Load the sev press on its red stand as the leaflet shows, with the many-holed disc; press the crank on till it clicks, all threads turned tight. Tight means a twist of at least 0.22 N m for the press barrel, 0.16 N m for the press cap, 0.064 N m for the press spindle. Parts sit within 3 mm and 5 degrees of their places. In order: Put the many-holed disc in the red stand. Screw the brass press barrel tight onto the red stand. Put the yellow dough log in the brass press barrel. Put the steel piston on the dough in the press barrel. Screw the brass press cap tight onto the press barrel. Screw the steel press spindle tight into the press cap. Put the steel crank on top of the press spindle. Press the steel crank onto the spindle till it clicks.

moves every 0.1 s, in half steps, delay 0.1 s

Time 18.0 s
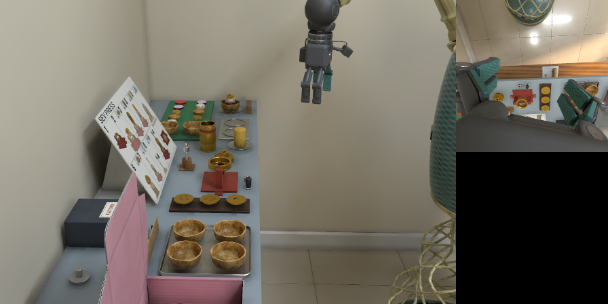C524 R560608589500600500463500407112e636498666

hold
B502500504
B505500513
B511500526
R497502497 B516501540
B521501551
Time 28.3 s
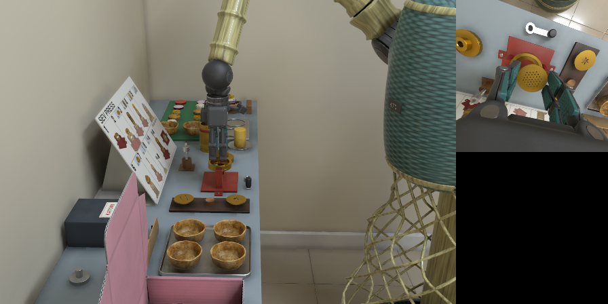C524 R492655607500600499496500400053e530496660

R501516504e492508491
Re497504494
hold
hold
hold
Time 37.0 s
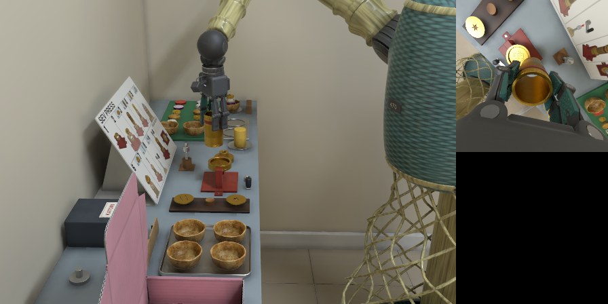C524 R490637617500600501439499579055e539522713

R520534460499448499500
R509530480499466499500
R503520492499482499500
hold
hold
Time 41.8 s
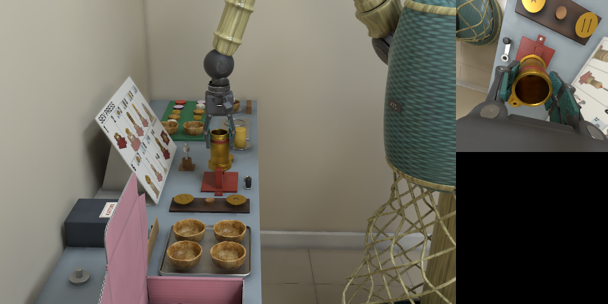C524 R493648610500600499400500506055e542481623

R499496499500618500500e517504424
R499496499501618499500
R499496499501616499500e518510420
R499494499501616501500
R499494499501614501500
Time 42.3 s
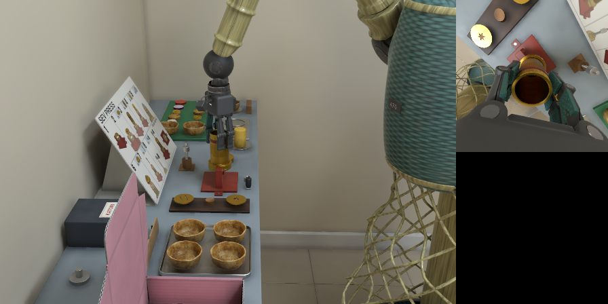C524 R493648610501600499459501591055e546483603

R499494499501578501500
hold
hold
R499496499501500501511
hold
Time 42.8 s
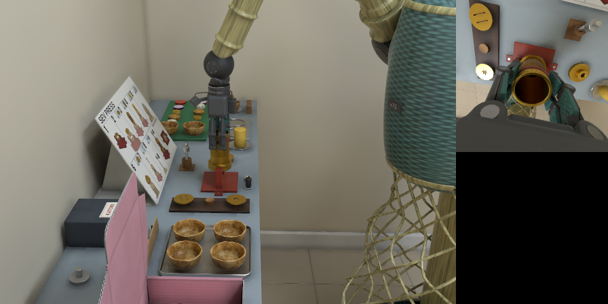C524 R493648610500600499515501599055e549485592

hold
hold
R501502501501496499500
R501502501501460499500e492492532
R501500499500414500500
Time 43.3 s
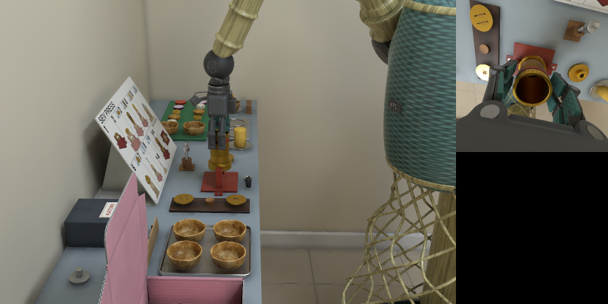C524 R493648610500600500514500599066e549485590

R501498501500388500500
R501500501500384500500
R501500499500384500500
R501498499500382500500e485492577
R503498500501384499500
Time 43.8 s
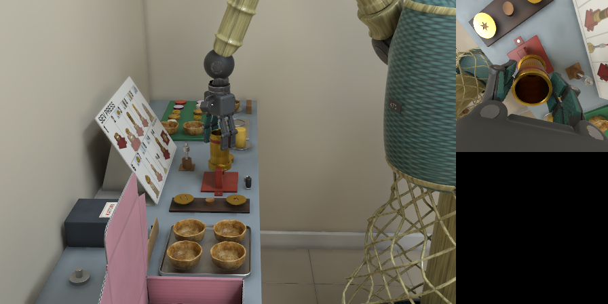C524 R493648610500600500427500568066e545482610

R501500501501384499500e485498572
R500500500500384500500
R499500499500382500500
R501500499500384500500
R501500499501382499500e483510579
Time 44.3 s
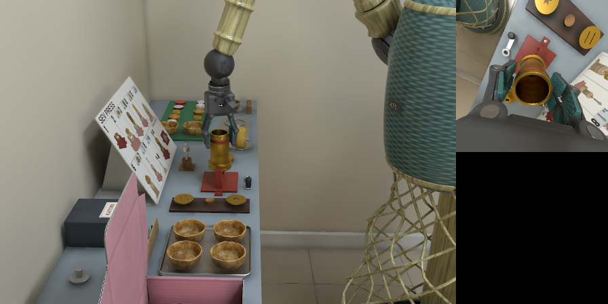C524 R493648610500600500406500465066e542481629

R501500499500384500500
R500500503500382500500
R501500501500384500500e483524587
R501500499500384500500
R501500499500382500500e483536593
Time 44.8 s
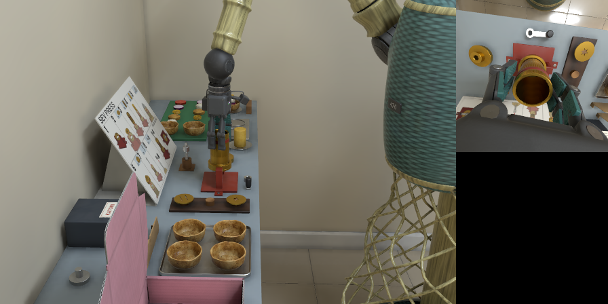C524 R493648610500600500489500401066e538486651

R500500500501384501500e483542590
R500500500500384500500
R500500500501384499500
R500500500500386500500e488548572
R501502499500386500500e488550569
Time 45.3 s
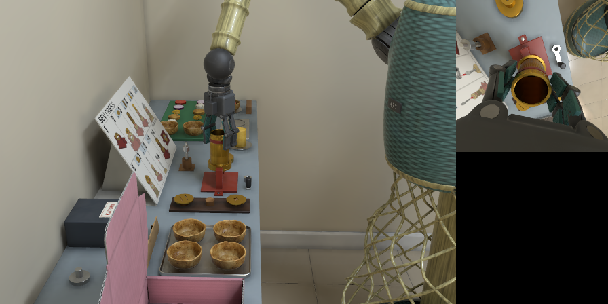C524 R493648610500600500584500445066e534497675

R501500499500388500500
R501500499500390500500e493546554
R501500499500390500500
R501500499500390500500e494542544
R501500499500392500500
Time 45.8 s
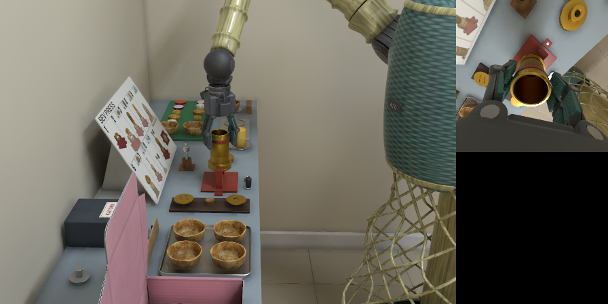C524 R493648610500600500589500545066e532509691

R500500500500392500500e495536532
R500500500500394500500e495536532
R501502499500394500500
R501500499500392500500e498530524
R501500499500394500500
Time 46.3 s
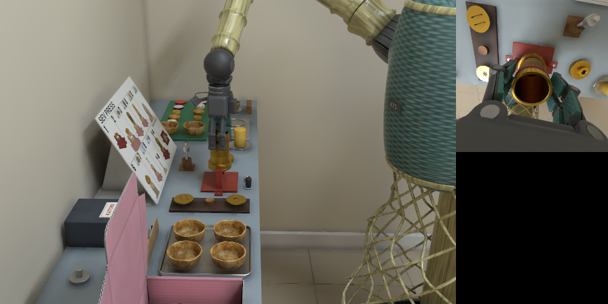C524 R493648610500600500510500600066e530519699

R500500500500398500500e498528521
R499498499500398500500
R500500500500398500500e497524517
R501500499500416500500
R501500499500456500500
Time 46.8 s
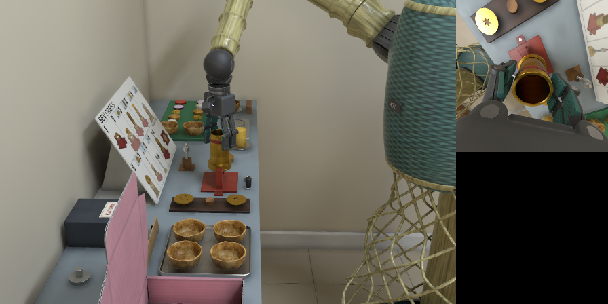C524 R493648610500600500423500564066e530526705

hold
hold
hold
R500500500500500500481
hold
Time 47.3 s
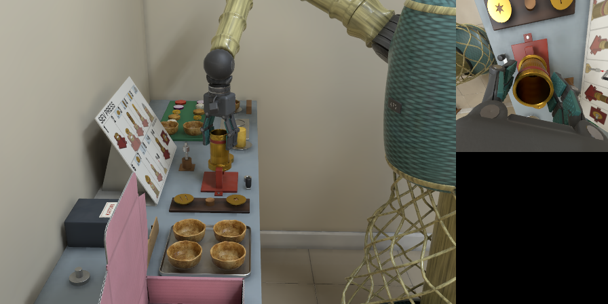C524 R493648610500600500412500548066e530526705

hold
hold
R504500499500520500500e500500500
R504500499500560500500
R504500499500590500500e502480484
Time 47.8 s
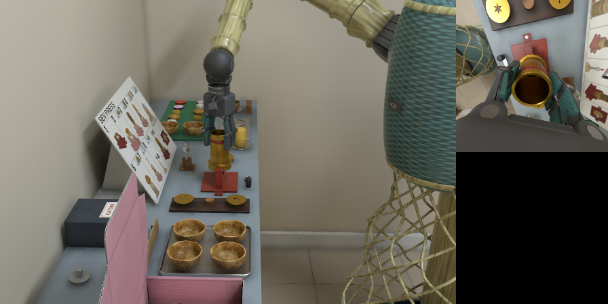C524 R493648610500600500415500553055e530526705

R504500499500602500500e502480484
R504498499500604500500
R504498499500606500500e502474479
R503498500500606500500
R503498500500608500500e502472476
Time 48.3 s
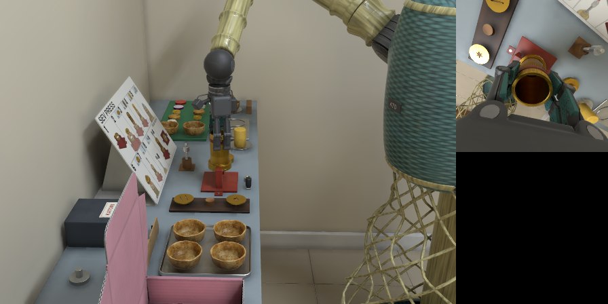C524 R493648610499600500489500599055e530520701

R503498500500610500500
R503498500500610500500
R503498500500608500500e507466469
R503498500500610500500
R503498500500610500500e507462461
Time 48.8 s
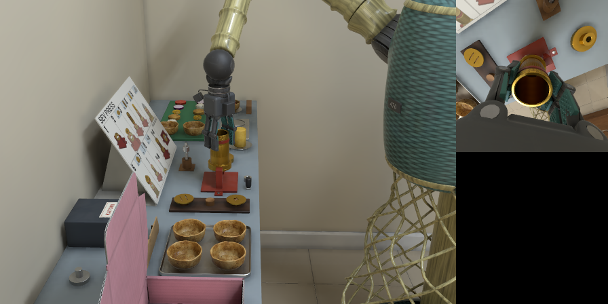C524 R493648610500600500577500563055e531512693

R503498500500608500500
R503498500500610500500e510456449
R504498502500614500500
R504498502501616501500e511450432
R504498502503618500500
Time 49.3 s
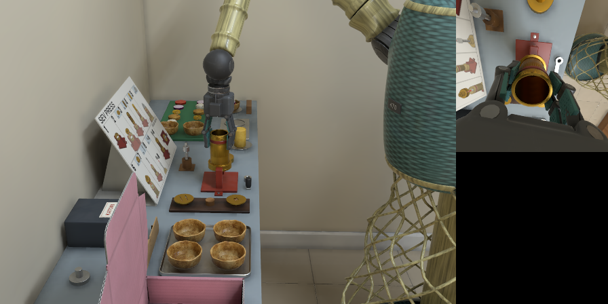C524 R493648610500600499594500467055e533501680

R504498499501620499500
R504498499500620500500e517452407
R504498499500620500500
R504498499501620499500
R504496499501620499500e519468409
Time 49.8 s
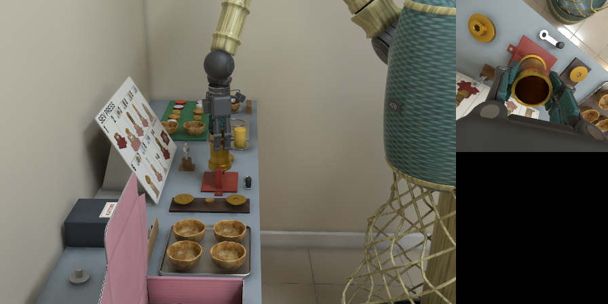C524 R493648610500600499514499401055e536489658

R504496499501620499500
R504496499501620499500
R503496500501620499500e518482414
R504496499503620500500
R503496500501620499500e517490421
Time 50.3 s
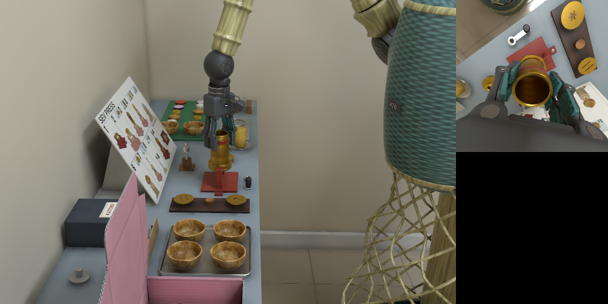C524 R493649610500600499424499435055e540483636

R501496499501620499500
R501496499500620500500e516496430
R501496499500620500500
R501496499500618500500
R501496499500618500500e518504426
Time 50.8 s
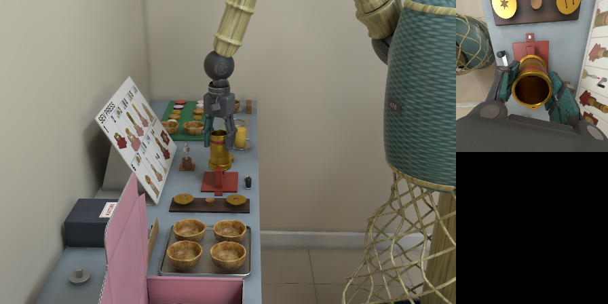C524 R493649610500600500412500548055e543482616

R501496499500620500500
R503496500500620500500e521510420
R501496499500614500500
R501496499501574499500
R501496499503530500500
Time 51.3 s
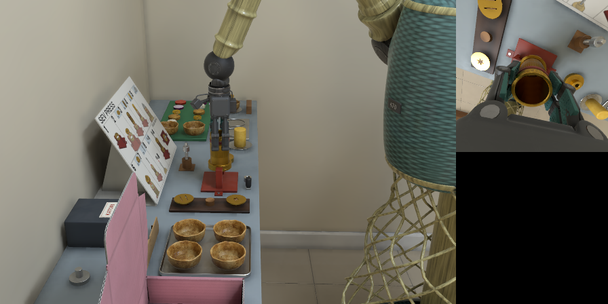C524 R493649610500600499502501600055e547484597

hold
hold
R501496499501498499511
hold
hold
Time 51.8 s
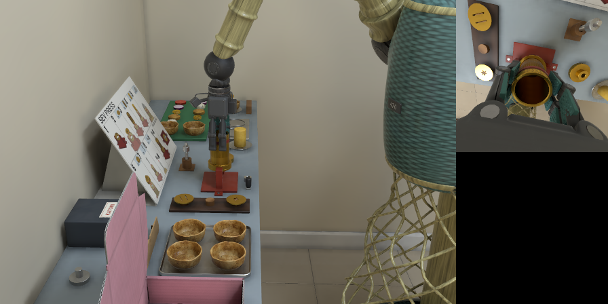C524 R493649610500600500515500599057e548485593

hold
R500500500500496500500
R501500501500458500500e492490538
R501500501500414500500
R501500501500390500500
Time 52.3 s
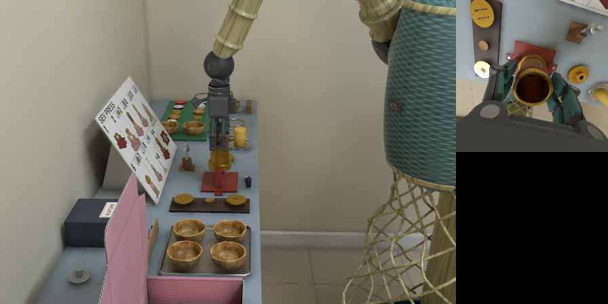C524 R493648610500600500502500600066e548484596

R500500500500386500500e485488574
R500500497500386500500
R500498497500386500500
R500498500500388500500e485496569
R501500501500388500500
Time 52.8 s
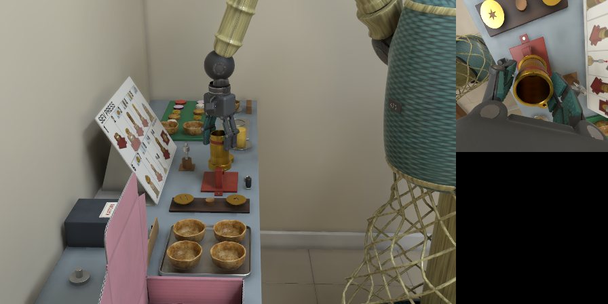C524 R493648609500600500414500551066e544482615

R500500500500386500500e484502570
R500500500501386499500e485506572
R500500500501388499500
R501500501500388500500
R500500500500386500500e485514577
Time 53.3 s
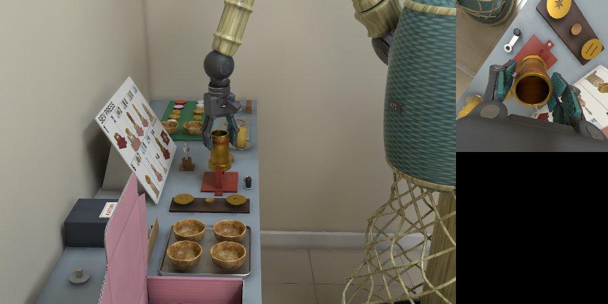C524 R493648610500600500414501450066e540482633

R501500499500386500500
R500500500500386500500e483524587
R500500500500388500500
R500500500500388500500e483534590
R501500499500386500500
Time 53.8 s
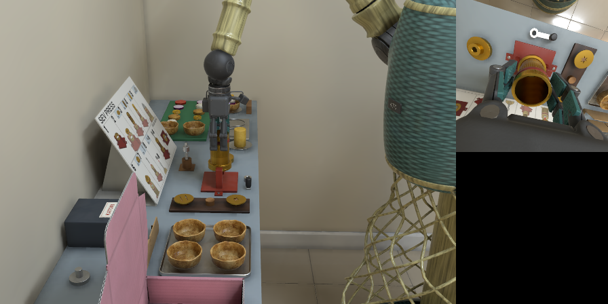C524 R493648610500600500502500400066e536488655

R503500500500386500500e484546589
R501500499500386500500
R500500500500388500500e486550576
R501502499500390500500
R501500499500428500500e493532539
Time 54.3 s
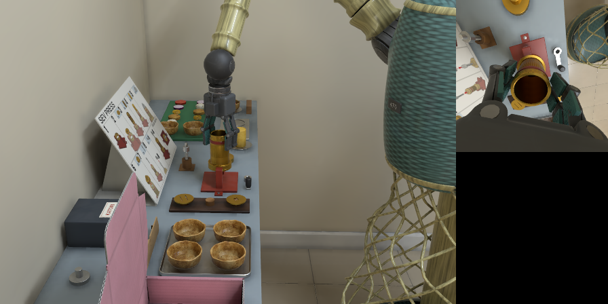C524 R493648610500600500589500454066e533500678

hold
hold
hold
R500500500500500500481
hold
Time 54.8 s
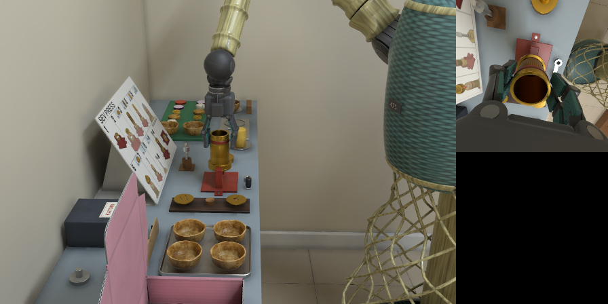C524 R493648610500600500599500484066e532504683

hold
hold
R504500499500506500500
R504502499500542500500
R504502499500586500490e506466451
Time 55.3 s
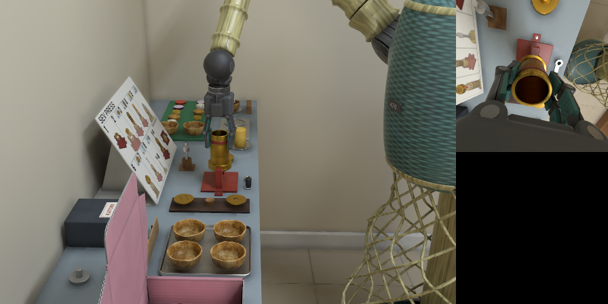C524 R493648610500600500599500483055e532503683

R504502499501610499500
R503500500501616499500e512454423
R503500500500614500500
R503500500500616500500e514458413
R503500500501614499500
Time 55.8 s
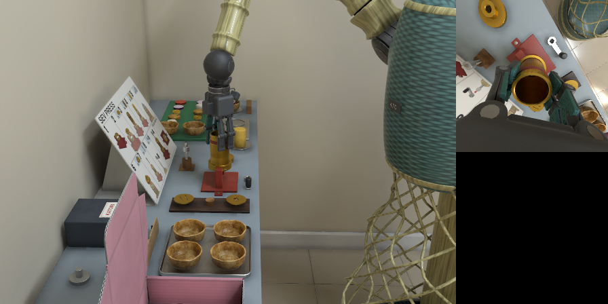C524 R493648610500600499545500411055e535493666

R501500499501614499500
R501500499503616500500e516470406
R501500499503614500500
R501500499501614499500
R503498500501614499500
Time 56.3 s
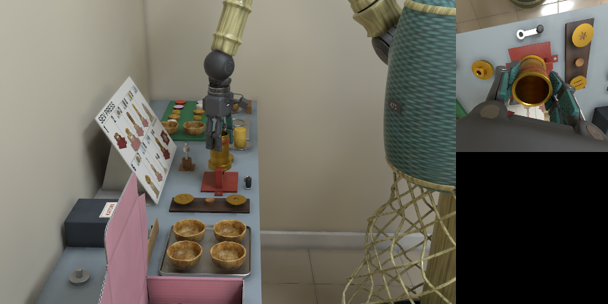C524 R493649610500600499443499418055e538485644

R501498499501612499500
R501498499501612499500e514492424
R501498499501612499500
R501498499501612499500e515498431
R501498499501612499500
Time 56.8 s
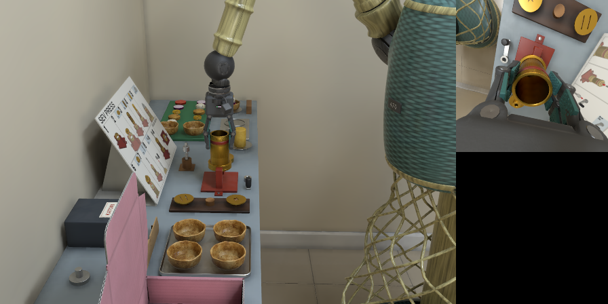C524 R493649610499600499401500510055e542482624

R501498499500612500500
R501498499500612500500
R501498499500612500500e516508430
R501498499500612500500
R501498499500610500500
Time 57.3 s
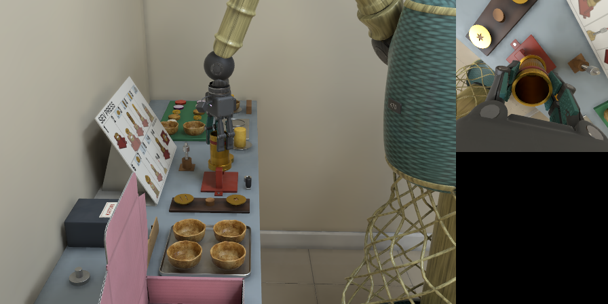C524 R493649610500600500459500591055e545483606

R501498499500576500500
hold
hold
R501500499500506500510
hold
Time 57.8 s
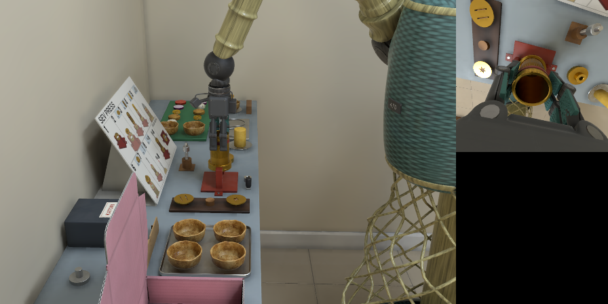C524 R493649610500600500509500600055e548485595

R501498499
hold
hold
R500490500500498500500e509498486
R500476500500496500500e523492478
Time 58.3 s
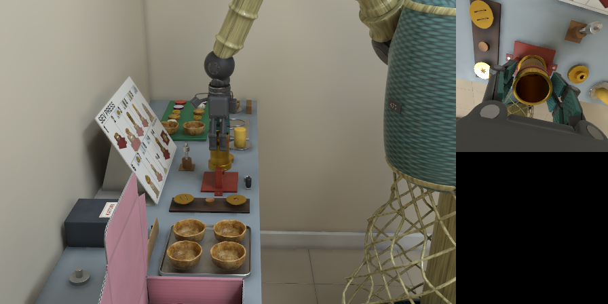C524 R493648610500600500511500599066e548485594

R501448499500492500500e542476483
R503426503500488500500e557462493
R509424533500484500500e549456523
R516442570501480499500e532456555
R519474597501476499500e506466582
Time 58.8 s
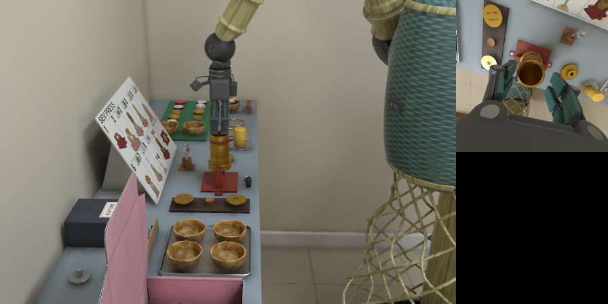C524 R494634612499600500502500600066e559477593

R523504610500474500500
R525524611500474500500
R526532610501474499500
R526536607501474499500
R526540607501474499500
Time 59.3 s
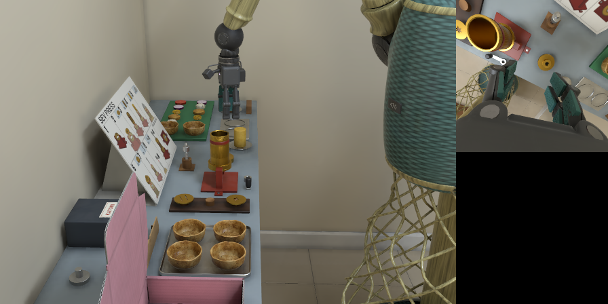C524 R501635640500600500479500598066e556472620

R525546608503474500500
R523550604503474500500e467526613
R522554597501476499500e469530611
R520554588500478500500e470536597
R516552570501480501500e472536575
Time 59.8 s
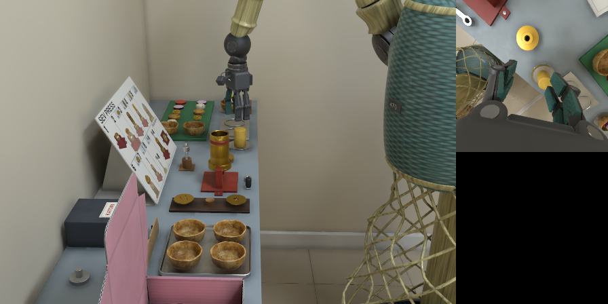C524 R507647668500600499456501590066e548477651

R511546550503484500500e473534556
R508536529503490500500e476528533
R504524513501494501500
R503512503
hold
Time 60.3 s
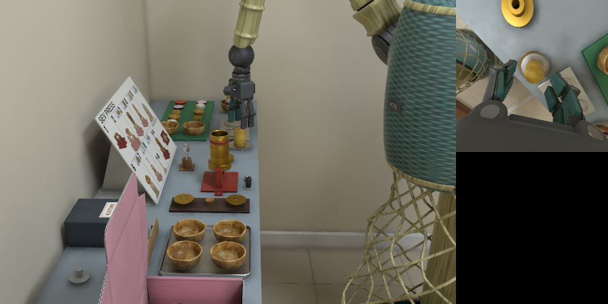C524 R510659680500600500445500583066e542485666

hold
hold
hold
R497510503
R494520505
